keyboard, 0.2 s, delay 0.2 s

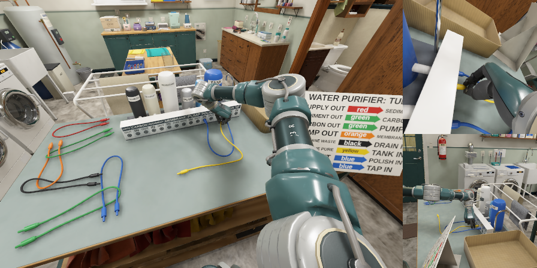R 104 484 614, -1 99 15, 100 0 2, 0, tips 16 38 126, 25 53 127, 7 54 127, -10 42 56, -22 41 51. Base. Head -36 43. Camera 1380, 0 68 73, 100 0 0

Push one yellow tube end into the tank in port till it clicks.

> a4 r1 w6 i1 e4 x1 B 0 0 -0.1
